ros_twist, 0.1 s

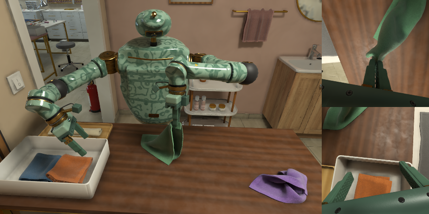R 573 -223 172, -8 48 -88, 95 30 8, 100. L 462 119 207, 17 1 -99, -90 40 -15, 4. Base. Camera 1153 99 686, -86 -5 -51, -6 100 0

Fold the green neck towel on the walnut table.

right_twist: {linear: {x: 0.000, y: 0.000, z: 0.000}, angular: {x: 0.00, y: 0.00, z: 0.00}}
right_gripper: {position: 0.100}
left_twist: {linear: {x: 0.008, y: -0.063, z: 0.067}, angular: {x: 0.15, y: -0.09, z: -0.64}}
left_gripper: {position: 0.001}
cmd_vel: {linear: {x: 0.000, y: 0.000}, angular: {z: 0.00}}
